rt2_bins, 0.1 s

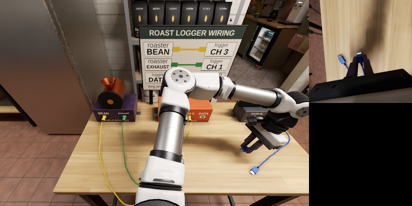R 554 -353 48, -7 25 -97, 97 26 0, 16. Base. Camera 255 3 527, 76 3 -65, 4 -100 0

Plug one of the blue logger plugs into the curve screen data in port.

0 134 121 131 128 127 105 255 128 128 128
